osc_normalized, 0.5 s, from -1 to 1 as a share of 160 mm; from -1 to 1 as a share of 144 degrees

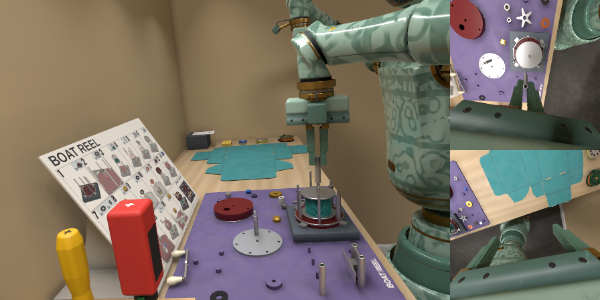R 391 -238 371, 0 0 -100, 0 -100 0, 110. L 392 317 183, 0 -1 -100, -100 7 0, 10. Base. Camera 446 907 358, 21 -95 -24, -98 -19 -10

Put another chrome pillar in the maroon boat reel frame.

[0.000, 0.000, 0.000, 0.000, 0.000, 0.000, -1.00, -0.003, -0.002, -0.050, 0.002, 0.001, 0.000, 1.00, 0.000, 0.000, 0.000]
